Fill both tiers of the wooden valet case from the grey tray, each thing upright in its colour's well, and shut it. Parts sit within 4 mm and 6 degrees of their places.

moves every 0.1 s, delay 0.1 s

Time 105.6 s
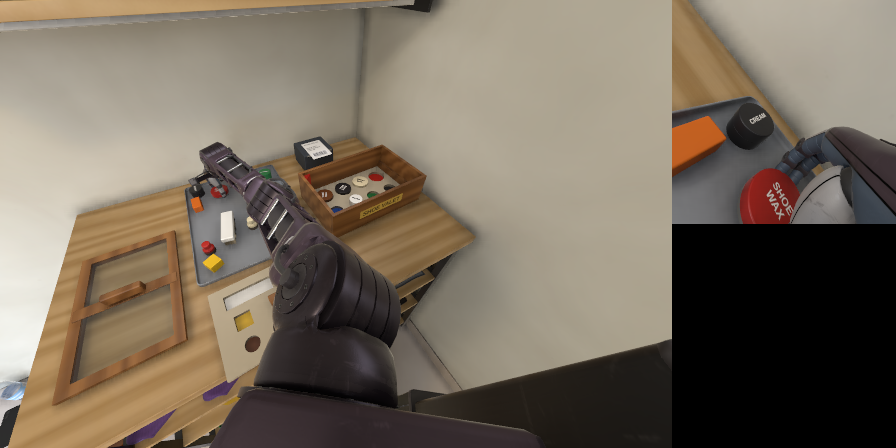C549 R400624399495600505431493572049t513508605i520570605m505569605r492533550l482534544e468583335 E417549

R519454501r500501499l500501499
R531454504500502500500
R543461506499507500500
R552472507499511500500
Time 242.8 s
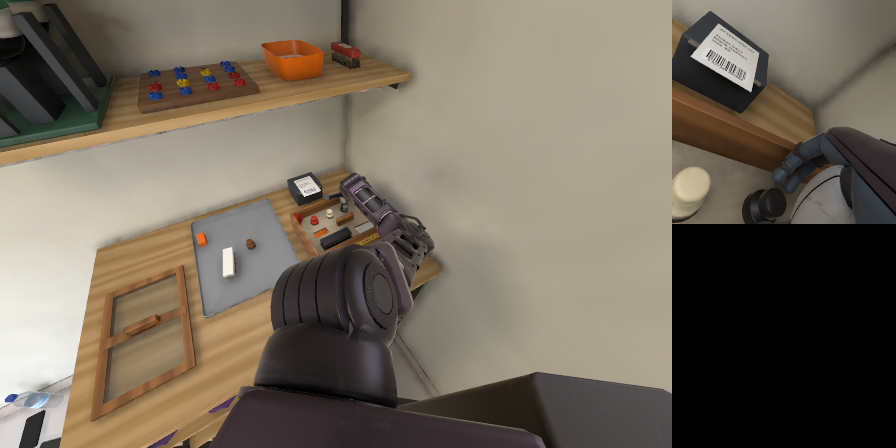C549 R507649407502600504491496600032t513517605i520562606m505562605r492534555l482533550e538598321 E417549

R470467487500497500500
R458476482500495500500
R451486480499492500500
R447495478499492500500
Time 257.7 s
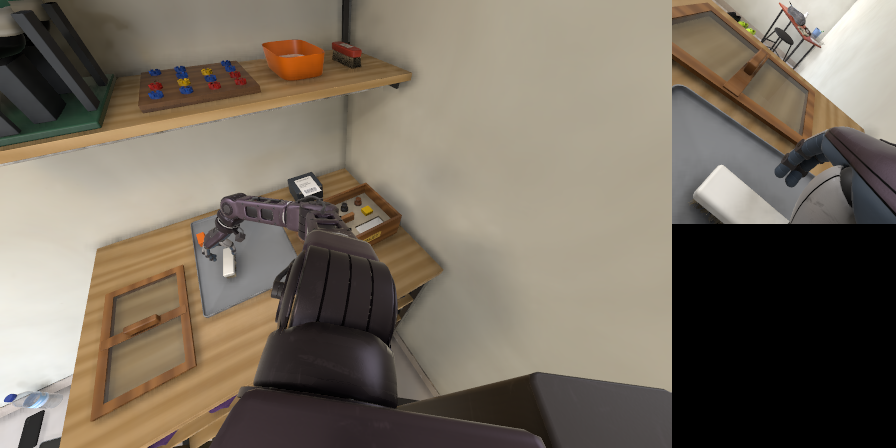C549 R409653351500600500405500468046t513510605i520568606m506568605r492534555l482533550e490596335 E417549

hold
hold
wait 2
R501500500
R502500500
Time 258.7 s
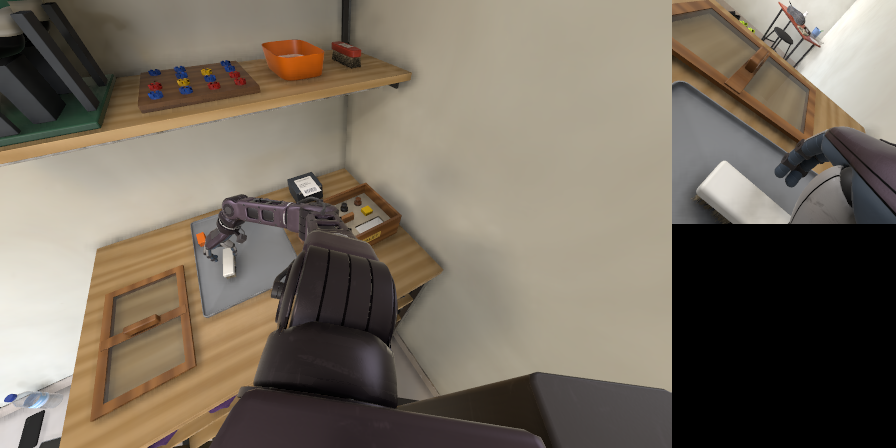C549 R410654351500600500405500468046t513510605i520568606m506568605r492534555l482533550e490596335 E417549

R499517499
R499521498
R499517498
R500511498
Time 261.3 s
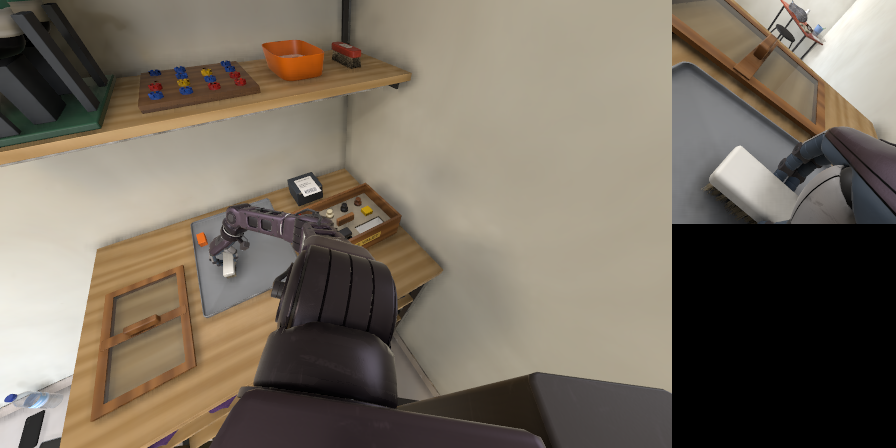C549 R409662351500600500405500468030t513517604i520559605m506560605r492533549l482533544e487601330 E417549

Re493515484
Re491514484
Rr500501499l500501499e492510487
hold
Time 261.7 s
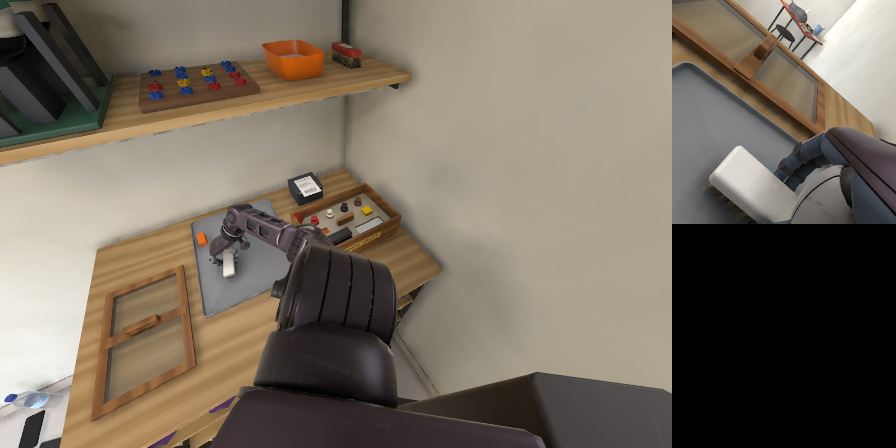C549 R409662351500600500405500468030t513517604i520559605m506560605r491534548l482534543e485607324 E417549

hold
hold
R501485500
R502470500
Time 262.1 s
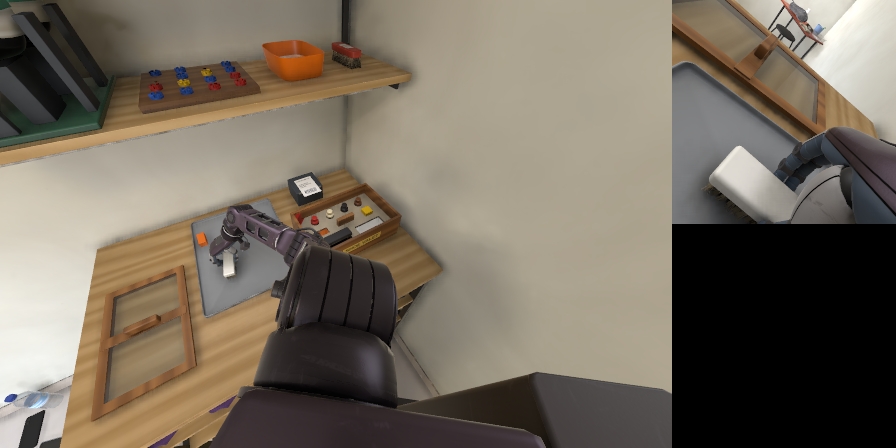C549 R409662351500600500405500468030t513517604i520559605m506560605r492535547l482535542e484609322 E417549

R508455502e521486519
R516450503500501500500e530478527
R526453506500505500500e541472530
R534460508499511500500e548472524
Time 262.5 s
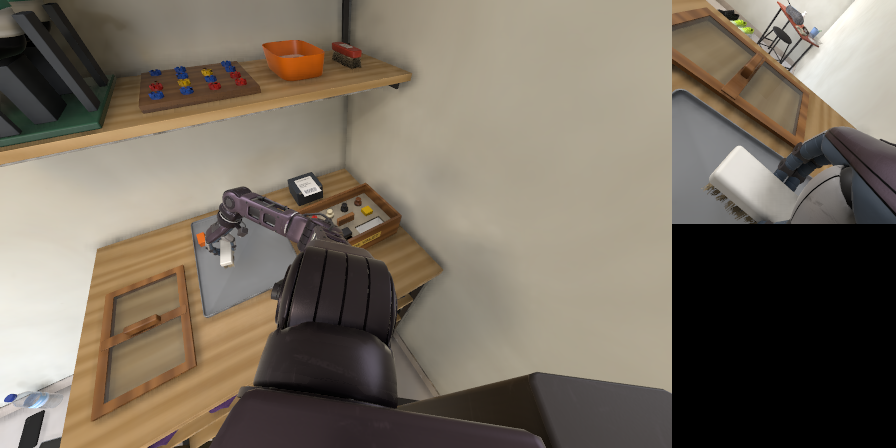C549 R413645353500600501405500469030t513517604i520559605m506560605r492535547l482535542e491604329 E417549

R542470510499516500500e551480513
R548478512499519500500e552490501
R553487514500519500500e551499491
R557492516500519500500
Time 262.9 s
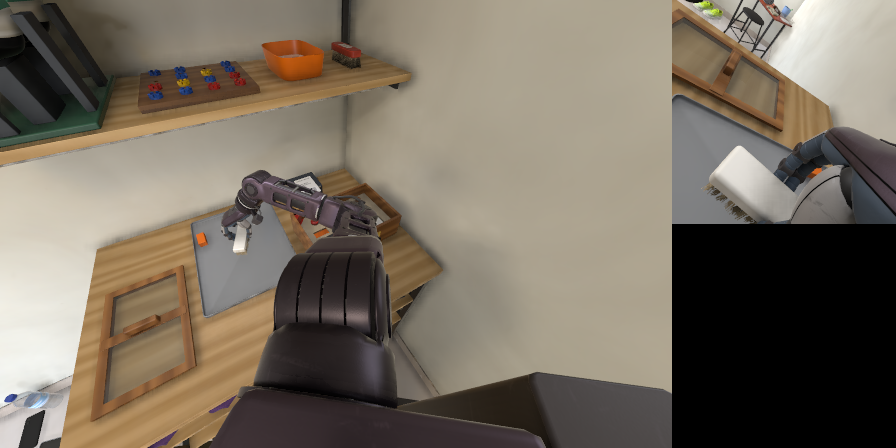C549 R430634357499600500400500491030t513517604i520559605m506560605r492535547l482535542e510596334 E417549

R558495517500519499500
R558496517500519499500
R558496518500519499500
R558496517500519499500e540494480
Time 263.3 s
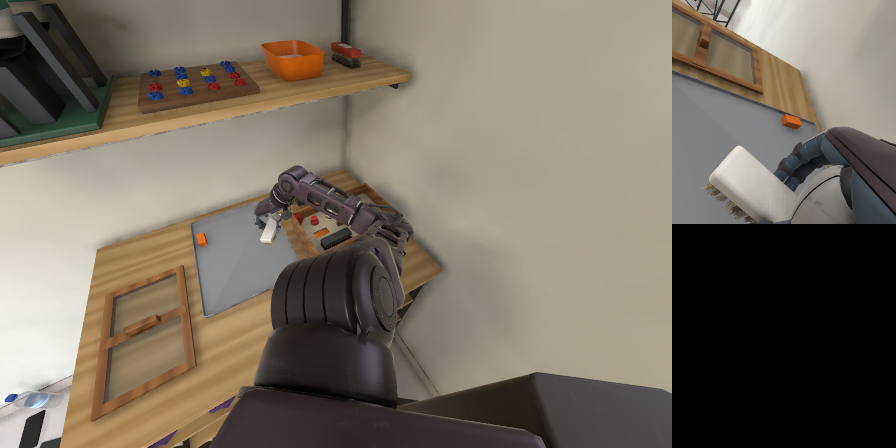C549 R452632364499600500401499516030t513517604i520559605m506560605r492535547l482535542e529597327 E417549

R558496517500519499500e538491481
R558496517500519499500
R557496517500519500500
R557496516500519500500
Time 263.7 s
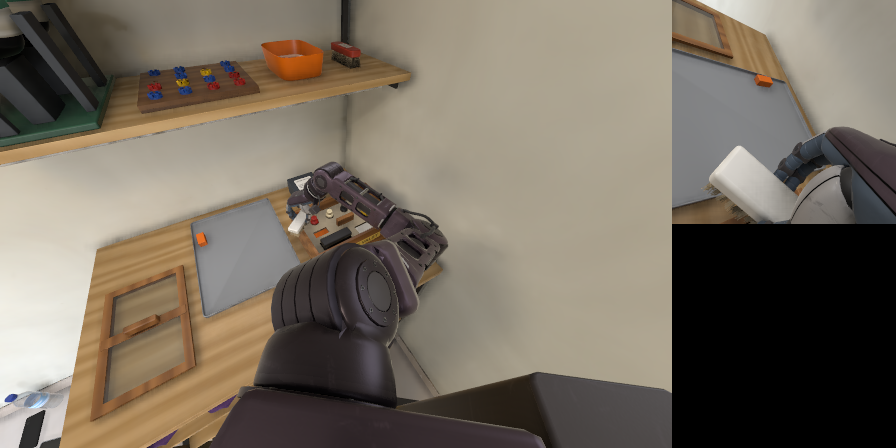C549 R475629371500600500408500540030t513517604i520559605m506560605r492535547l482535542e543595319 E417549

R557496516500518499500
R556495516500518499500e514501481
R556495517500519499500
R556496516501519499500
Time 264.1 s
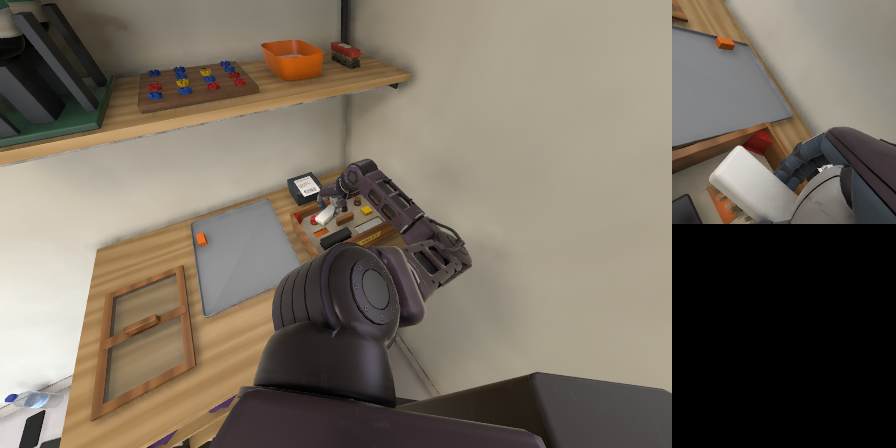C549 R497628378499600500421500562030t513517604i520559605m506560605r492535547l482535542e551595311 E417549

R554499515501519499500
R552504515500520500500
R546513514500518500500
R540521512500515499500
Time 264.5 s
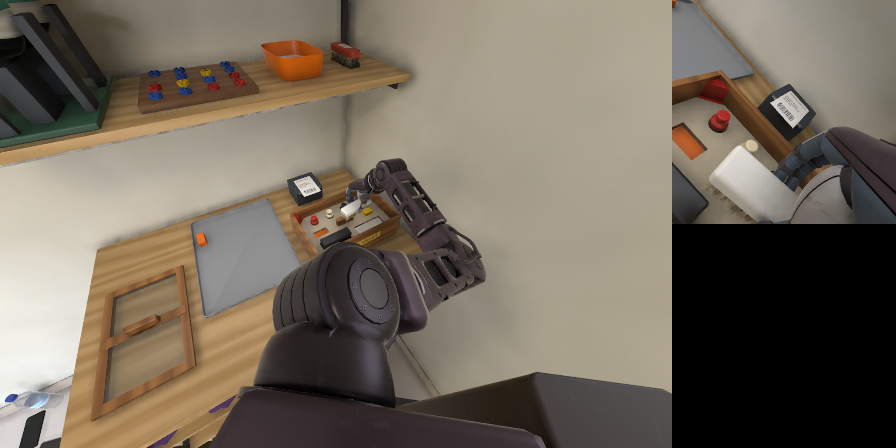C549 R519629385499600500440500580030t513517604i520559605m506560605r492535547l482535542e555595305 E417549

R529532508500509499500
R519538505
R510536502501501499500
R504527501
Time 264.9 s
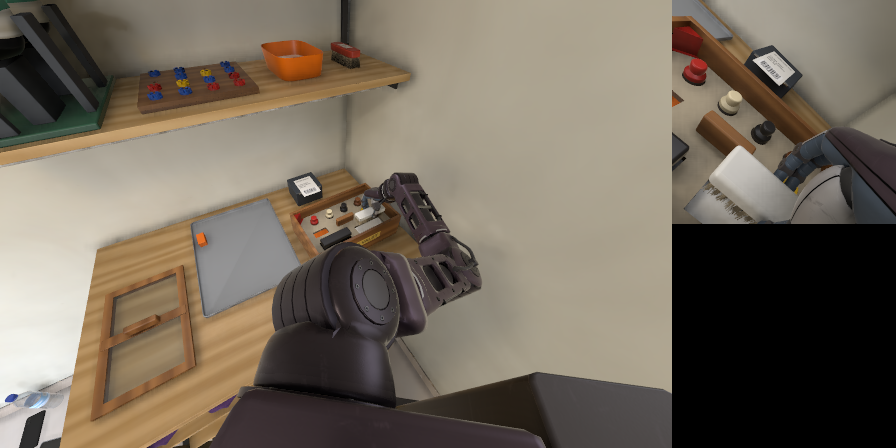C549 R530641388500600500449500586030t513517604i520559605m506560605r492535547l482535542e554598303 E417549

R500514499
R498505499
hold
hold
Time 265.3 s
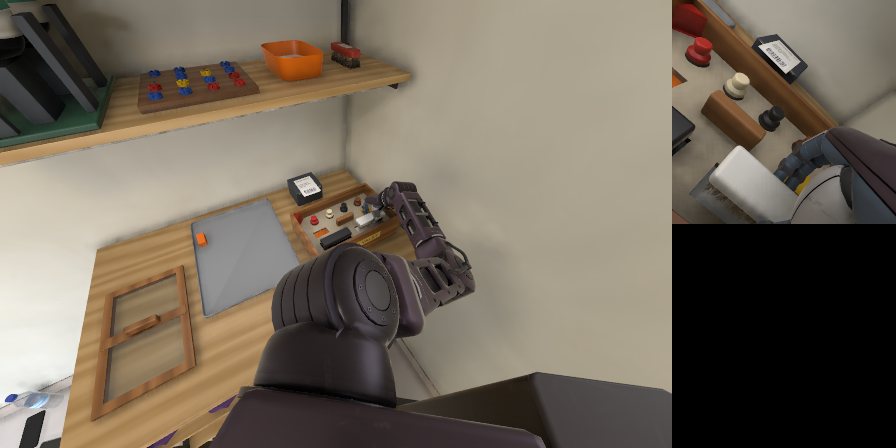C549 R530647388500600500450500586030t513517604i520559605m506560605r492535547l482535542e552600303 E417549

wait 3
R498499499
hold
R498499499
hold
hold
R499503498501499501500
R499507498502499501500
R499510498
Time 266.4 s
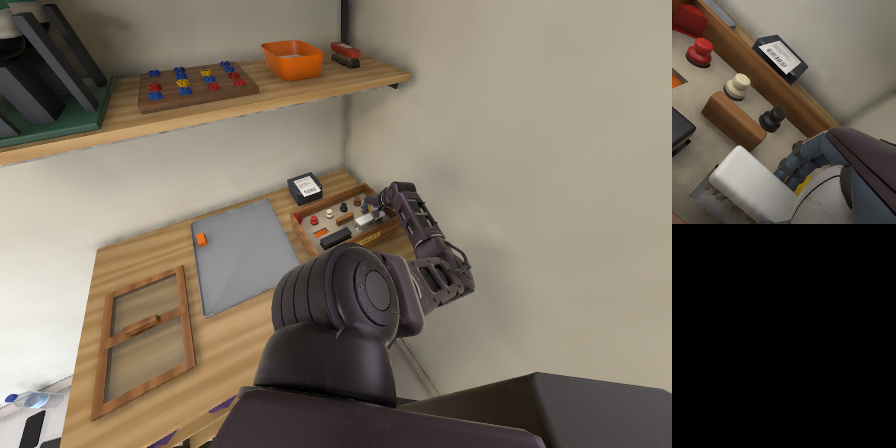C549 R530647388500600501449499586030t513517604i520559605m506560605r492535547l482535542e552601303 E417549

R499509499t500511498i500495499m499496499r500501500
R499506499t500504500i500498500m500499500
Rt500499500i500501500m500501500r500499500
Rt500497500i500503500m500503500r500499500
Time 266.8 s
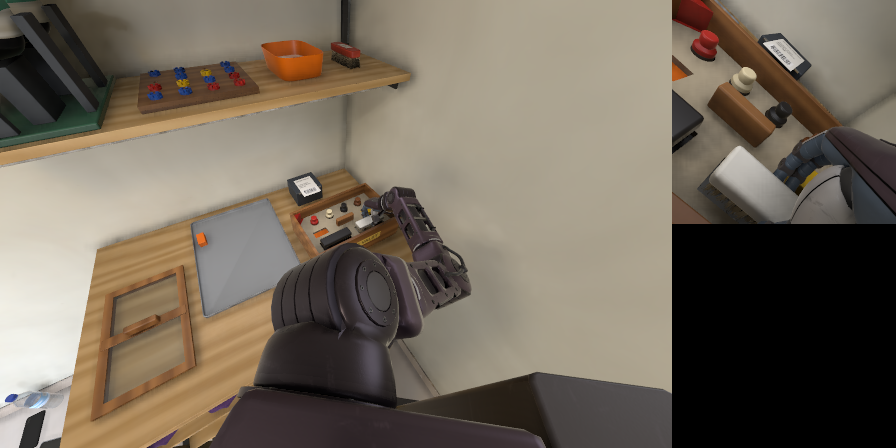C549 R530651388499600502449498586031t513517605i520560605m505560605r492536547l482535542e551602302 E417549

Rt500496500i500504500m500504500
hold
Rt500499500i500502500r500500502l500499502
Rm500501500r500499505l500498504
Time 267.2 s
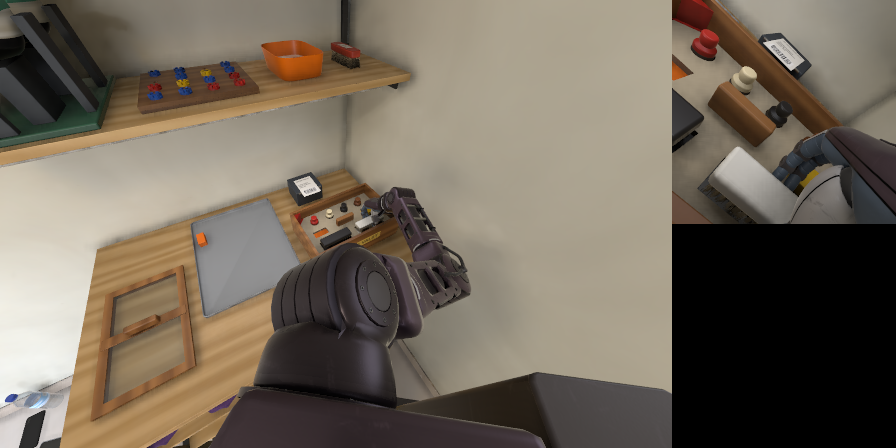C549 R530651388499600502449498586038t513513605i520563605m506564605r492535547l482535542e551602302 E417549

Ri500501500r500500504l500499503
Rr500500502l501499505
Rr500500502
hold
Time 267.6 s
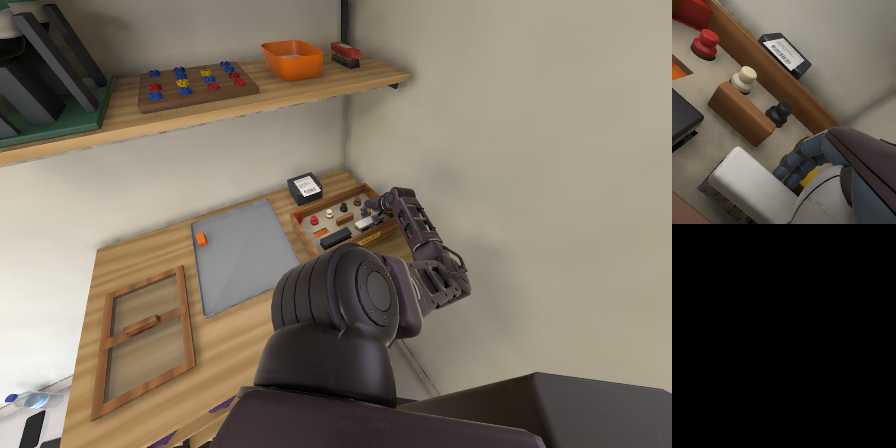C549 R530651388499600502449498586039t513513605i520565605m506565605r492534551l482533547e551602302 E417549

Rr500500502
Rr500500502l500500501
R497493499
R493481499
R482471500500499500500t500489500i500512500m500512500r500500501
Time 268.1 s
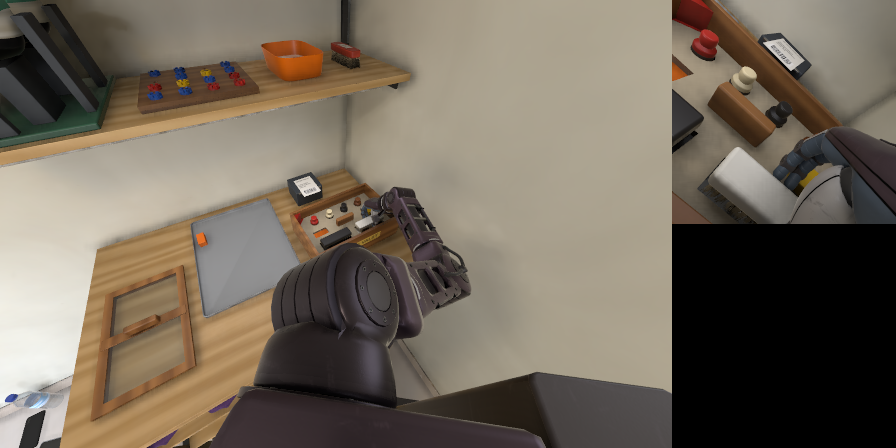C549 R530650388499600502449498586039t513513605i520565605m506565605r492534554l482533550e551602302 E417549

R468468501499499501500t500488500
R456472502498500502500
R448477503498500503500
R445483503498500503500
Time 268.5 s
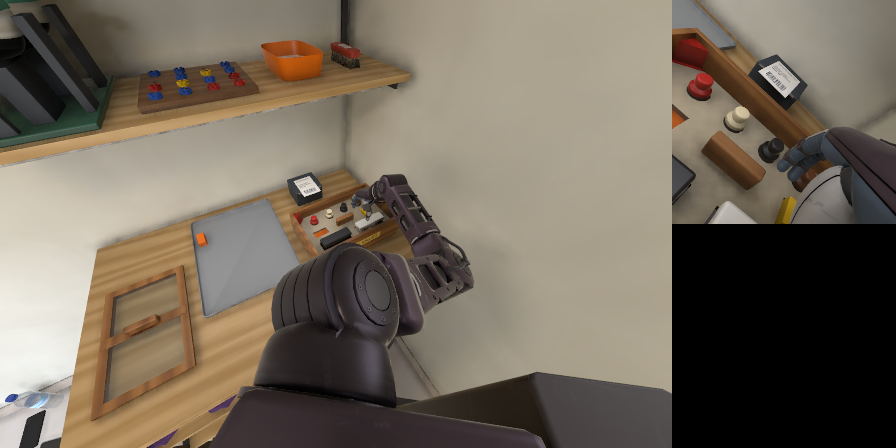C549 R519639389498600501448498586061t513503605i520576606m506576605r492534555l482533550e551600305 E417549

R443486503498499503500
R443488503498499503500
R443489503498500503500
R443489503498500504500
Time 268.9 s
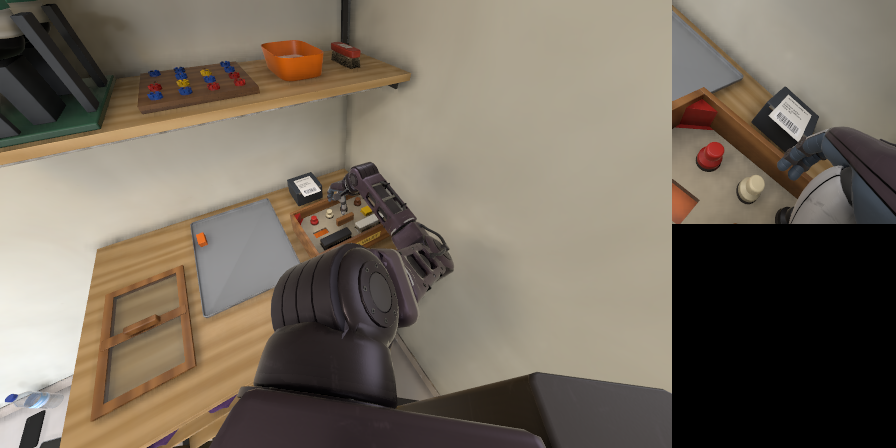C549 R498634390494600498448499585063t513501605i520577605m506577605r492534555l482533550e544600313 E417549

R444489503498500503500
R444489503498499503500
R443488503498499503500e471492526
R443488503498500503500e473486527
